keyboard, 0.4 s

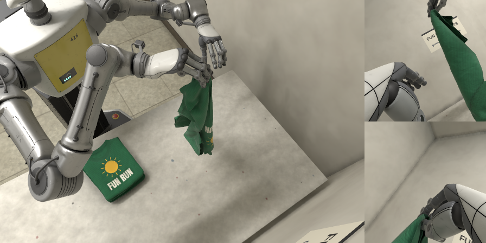R 74 549 421, 83 54 -14, 52 -84 -14, 0, tips 20 55 130, 26 66 137, 5 57 135, -11 54 132. L 137 805 687, 16 77 -62, -37 63 69, 98, tips 9 5 134, 25 -108 136, 6 -110 135, -11 -110 131. Base. Camera 1165, 3 89 46, 100 -3 0

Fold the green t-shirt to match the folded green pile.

R> d8 f8 s13 i3 e6 j3 L> a8 r8 s27 k7 q4 j5 x16 thumb 1 -9 0 index 0 5 1 middle 0 5 0 ring 0 4 0
